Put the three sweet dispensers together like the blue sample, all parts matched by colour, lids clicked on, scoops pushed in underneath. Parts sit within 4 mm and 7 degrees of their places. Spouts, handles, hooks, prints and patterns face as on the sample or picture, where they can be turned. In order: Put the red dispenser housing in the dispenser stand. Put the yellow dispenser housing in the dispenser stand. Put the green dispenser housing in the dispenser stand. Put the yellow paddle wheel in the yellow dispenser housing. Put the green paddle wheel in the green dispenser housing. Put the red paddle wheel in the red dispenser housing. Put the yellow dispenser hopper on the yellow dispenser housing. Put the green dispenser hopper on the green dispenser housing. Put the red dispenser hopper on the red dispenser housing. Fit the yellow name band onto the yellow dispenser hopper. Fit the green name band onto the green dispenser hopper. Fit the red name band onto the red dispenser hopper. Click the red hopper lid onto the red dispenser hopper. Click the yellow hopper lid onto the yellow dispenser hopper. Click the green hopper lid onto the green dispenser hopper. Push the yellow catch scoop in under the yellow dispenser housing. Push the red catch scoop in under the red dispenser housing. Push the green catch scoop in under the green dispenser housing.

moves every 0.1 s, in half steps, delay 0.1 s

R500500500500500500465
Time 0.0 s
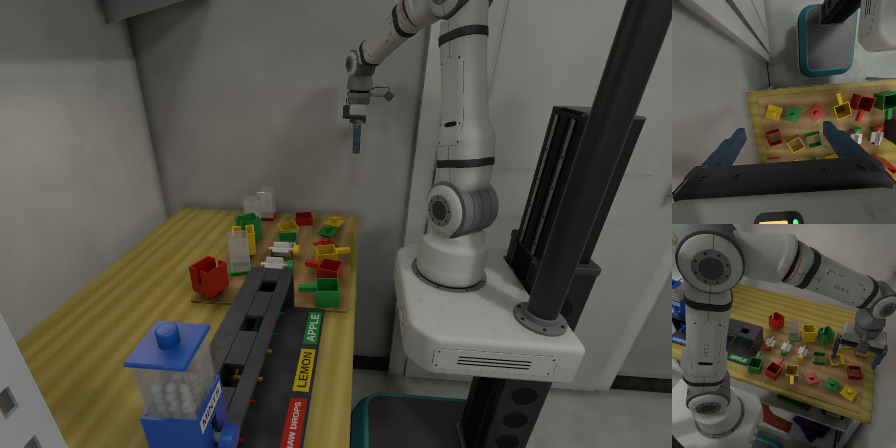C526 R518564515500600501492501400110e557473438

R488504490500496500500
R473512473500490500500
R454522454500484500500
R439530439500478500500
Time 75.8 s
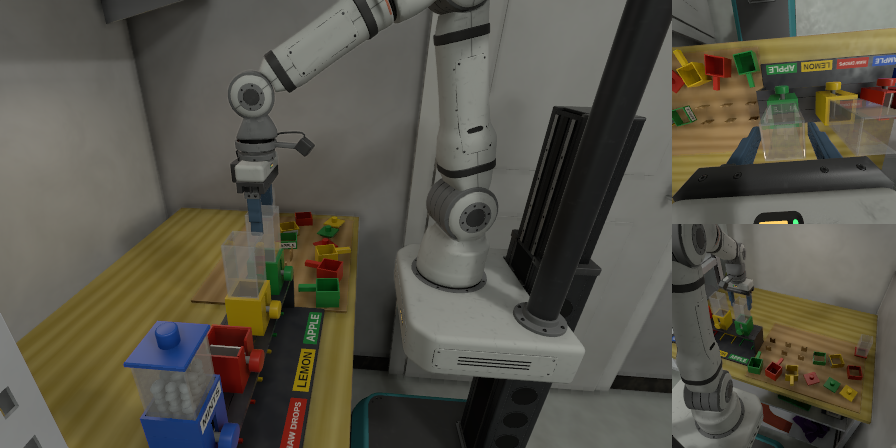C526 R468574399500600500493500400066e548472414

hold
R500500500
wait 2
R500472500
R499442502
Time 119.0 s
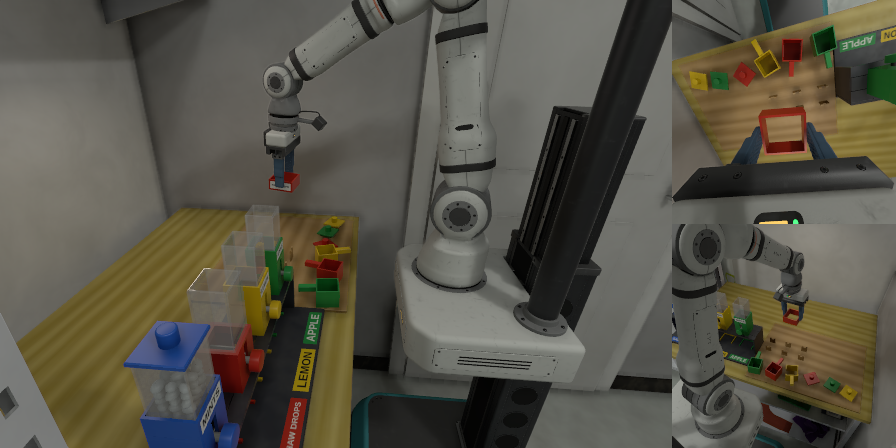C526 R470571454495600507482506402059e550472423

R494470412502462501500
R495470410501460503500
R494470412499460502500
R494472412499460502500
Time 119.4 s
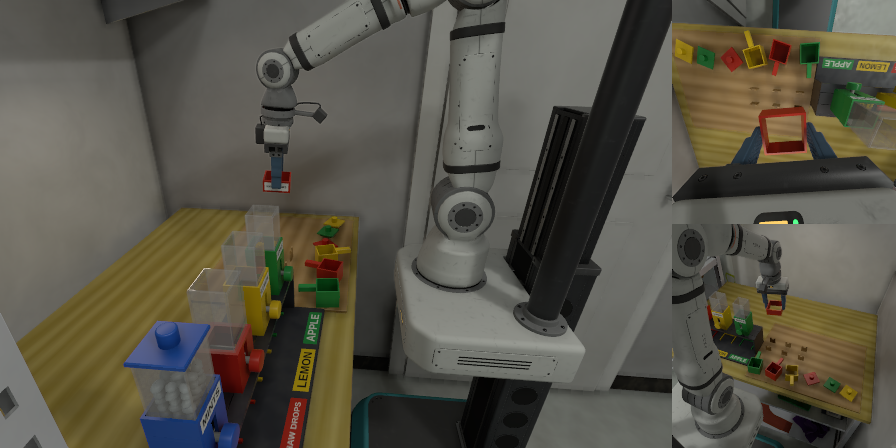C526 R469565435492599507511508401059e557470419

R492472412499462502500
R495470410499462502500
R494470412499460502500
R495470410499460502500
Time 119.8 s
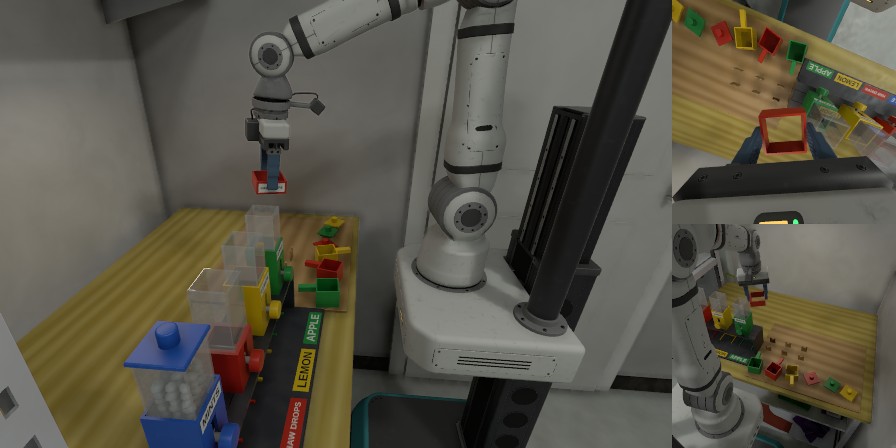C526 R468559416489599505539509408059e561470417

R493470410499462504500
R493470410499462504500
R495470410499460502500
R495472410499460502500
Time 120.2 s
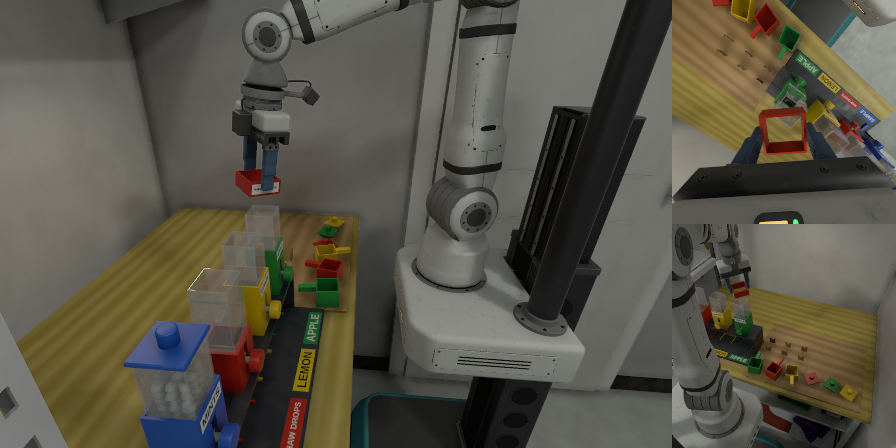C526 R467552397486599502563510423059e562470416

R495472410499460504500
R495470410499462504500
R495470410497462501500
R495472410497460501500
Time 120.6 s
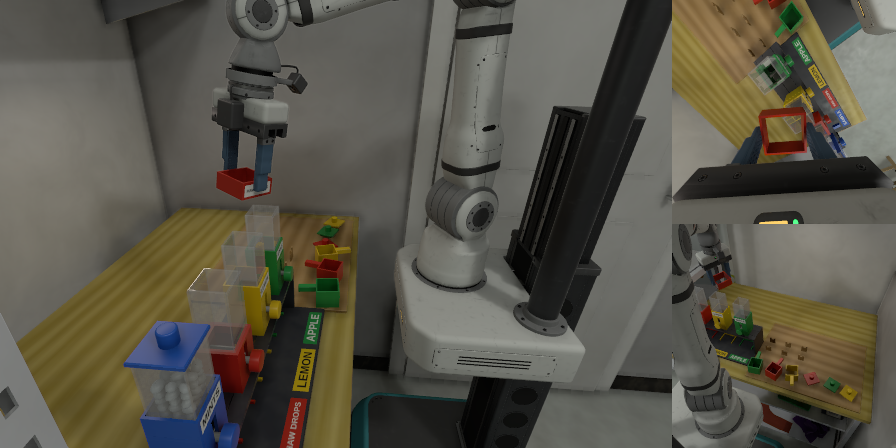C526 R466546378484599497582512444059e559470414

R495474410497460501500
R497478411497460503500
R495494410497460503500
R496514413499462502500
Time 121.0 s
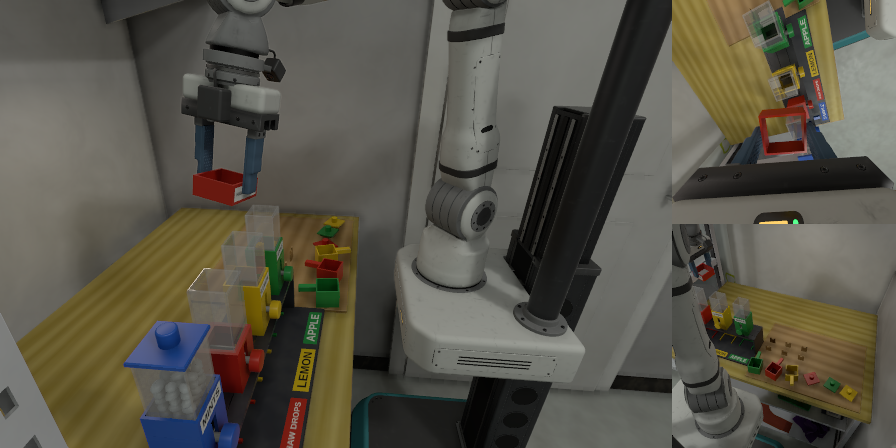C526 R465541359484598492595513470059e554471410

R496546425499470502500
R498572445497476501500
R501574471497486501500
R499558489
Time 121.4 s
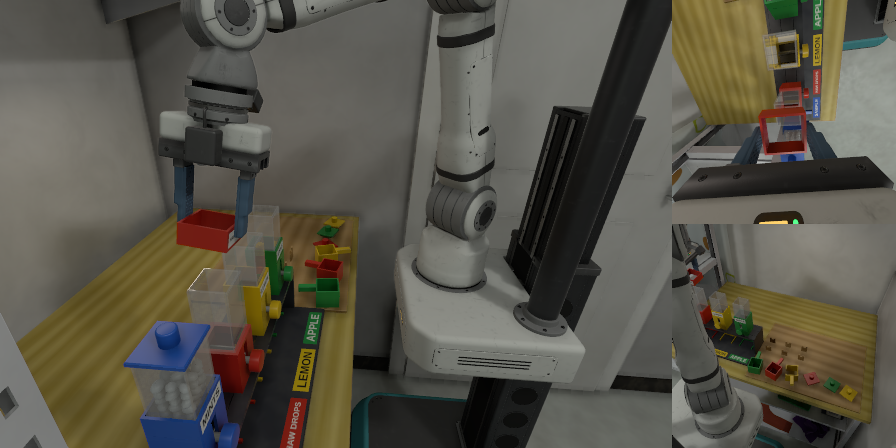C526 R464552345485598488599514491059e547473403

R501530498
hold
hold
hold
R501512498500498500500
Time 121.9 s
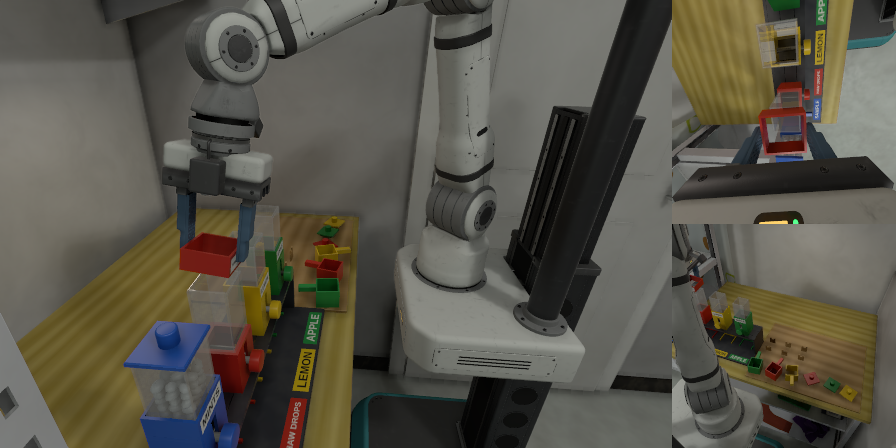C526 R464558344485598487599514491059e545474402

R499522497
R499524497
R501516498
R499508497
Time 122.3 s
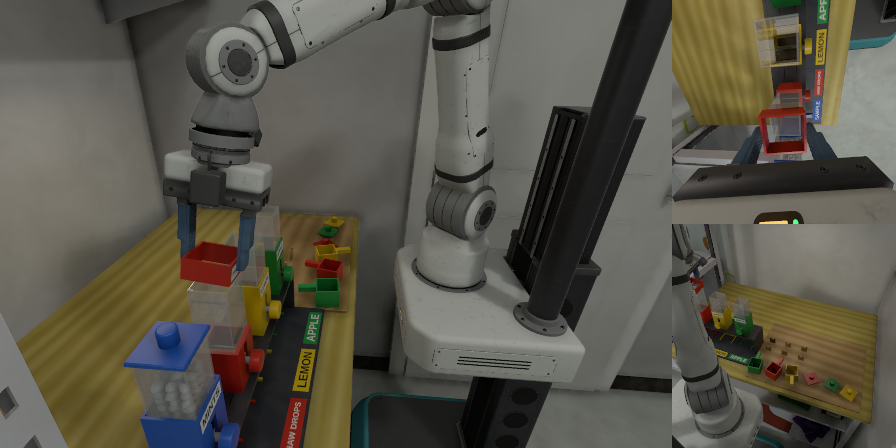C526 R464561344485598487599514492059e544474401

R497506497
R495508496
R498510499501500496500
R500514500507500490500
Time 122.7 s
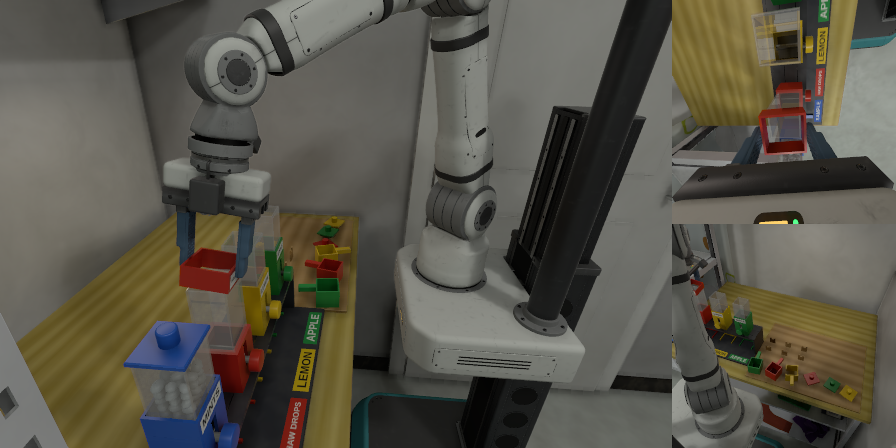C526 R463563343485598487599514492059e543474400

R498518499513500485500
R499526497516498482500
R500532500516498482500
R500546500510500488500
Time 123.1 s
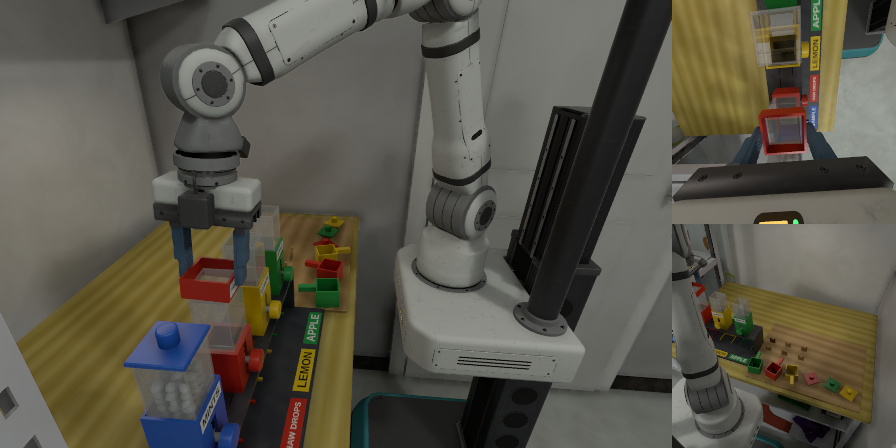C526 R463567343495600495600505494059e537477396

R500560500
R502574501
R500576500
R500558500
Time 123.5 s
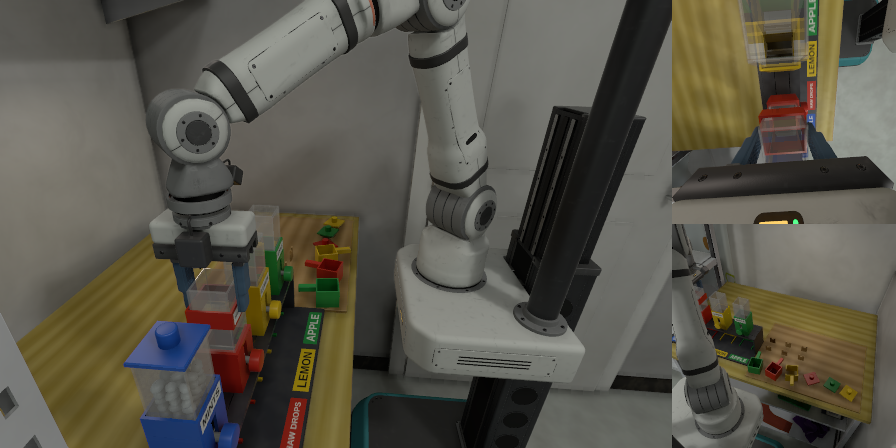C526 R463579343500600500600500494059e531481391

R500534500
R502512501
hold
hold
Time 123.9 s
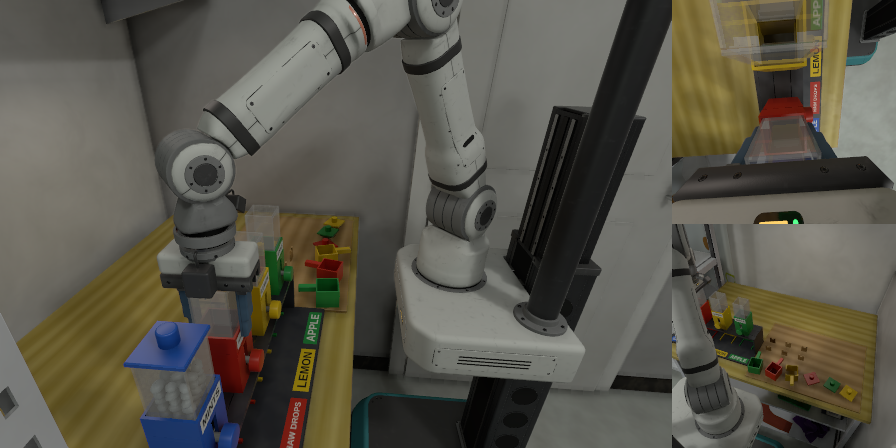C526 R463588343500600499600500494059e528482389

R502502501500500500515
hold
hold
hold
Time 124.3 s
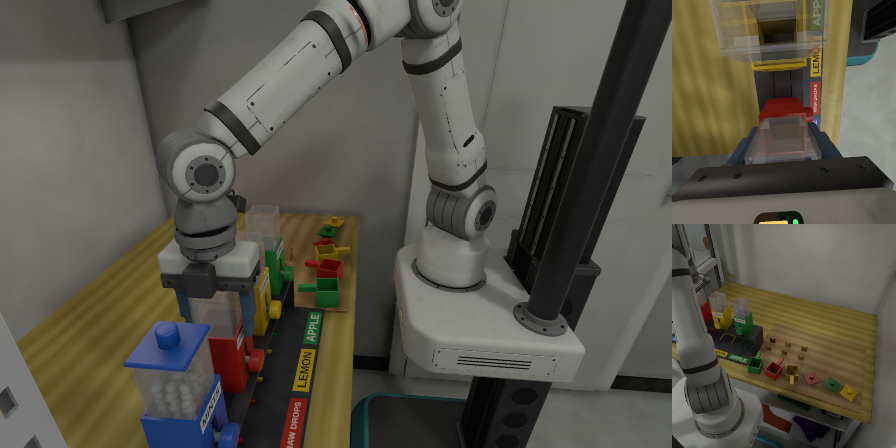C526 R463588343500600499600500494072e528482389

hold
hold
R500476500
R499444502
R501412503
